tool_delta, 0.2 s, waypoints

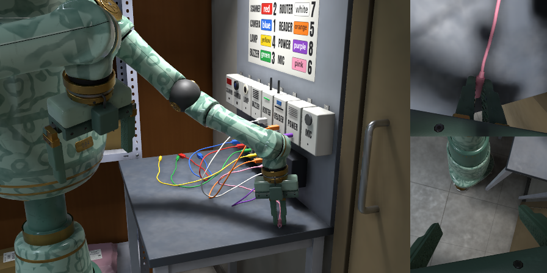R -176 229 627, -12 93 34, 72 -16 68, 110. L 192 560 1028, 12 99 -4, 97 -12 -19, 11. Base. Camera 1394, 0 30 95, 100 2 0

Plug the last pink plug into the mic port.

R500500500500500500500 L500500501500500500489 B500500500
